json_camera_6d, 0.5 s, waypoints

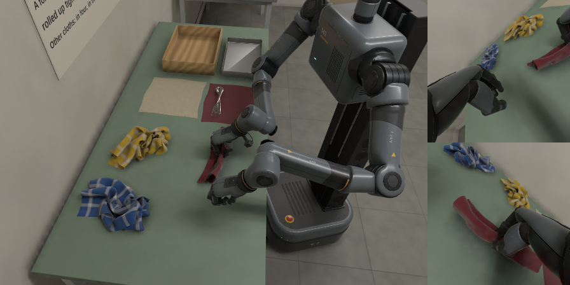R 27 46 1227, -1 69 73, -99 -12 10, 0, tips 16 33 124, 24 50 125, 6 50 124, -13 49 121. L 34 180 1000, -1 68 73, 99 14 -11, 18, tips 17 -29 124, 25 -64 125, 6 -64 125, -13 -40 66. Base. Camera 963, 1 -68 -73
{"right": {"position": [0.027, 0.046, 1.227], "rotation": [-0.155, 0.717, -0.680, -0.988, -0.118, 0.101], "gripper": 0.000, "thumb": [0.016, 0.033, 0.124], "index": [0.024, 0.050, 0.125], "middle": [0.006, 0.050, 0.124], "ring": [-0.013, 0.049, 0.121]}, "left": {"position": [0.034, 0.180, 1.000], "rotation": [0.171, -0.718, 0.675, 0.985, 0.135, -0.106], "gripper": 0.018, "thumb": [0.017, -0.029, 0.124], "index": [0.025, -0.064, 0.125], "middle": [0.006, -0.064, 0.125], "ring": [-0.013, -0.040, 0.066]}, "base": [0.000, 0.000, 0.000]}

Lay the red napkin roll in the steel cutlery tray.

{"right": {"position": [0.025, 0.026, 1.209], "rotation": [-0.155, 0.718, -0.679, -0.988, -0.119, 0.101], "gripper": 0.000, "thumb": [0.017, 0.042, 0.122], "index": [0.023, 0.043, 0.122], "middle": [0.006, 0.049, 0.124], "ring": [-0.012, 0.048, 0.121]}, "left": {"position": [0.034, 0.180, 1.000], "rotation": [0.169, -0.719, 0.674, 0.985, 0.134, -0.104], "gripper": 0.018, "thumb": [0.017, -0.030, 0.123], "index": [0.025, -0.064, 0.125], "middle": [0.006, -0.064, 0.125], "ring": [-0.013, -0.040, 0.066]}, "base": [0.000, 0.000, 0.000]}
